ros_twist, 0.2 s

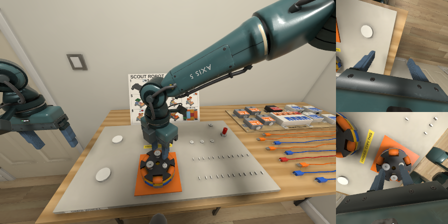R 370 4 116, 0 0 -100, -74 -68 0, 40. L 385 323 158, 0 0 -100, -1 100 0, 90. Base. Head -4 32. Camera 118 -6 426, 84 -6 -53, -7 -100 0

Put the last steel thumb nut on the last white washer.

right_twist: {linear: {x: 0.140, y: -0.178, z: -0.029}, angular: {x: 0.01, y: 0.00, z: 0.84}}
right_gripper: {position: 0.040}
left_twist: {linear: {x: 0.000, y: 0.000, z: 0.000}, angular: {x: 0.00, y: 0.00, z: 0.00}}
left_gripper: {position: 0.090}
cmd_vel: {linear: {x: 0.000, y: 0.000}, angular: {z: 0.00}}
head: {pan: 0.00, tilt: 0.00}
